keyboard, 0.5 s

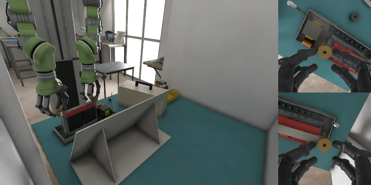R -343 356 486, 0 100 0, -36 0 -93, 32, tips 18 -24 146, 18 24 147, -18 23 146, -18 -23 146. L -229 354 620, 0 100 0, -18 0 -98, 30, tips 18 23 146, 18 -23 146, -18 -22 146, -18 22 146. Base. Camera 494, 3 45 89, 100 -7 0

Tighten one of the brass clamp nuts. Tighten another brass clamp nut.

R> x9 thumb 0 6 0 index 0 -3 1 middle 0 -5 0 ring 0 6 0 L> x12 thumb 0 -7 1 index 0 7 0 middle 0 6 1 ring 0 -7 1
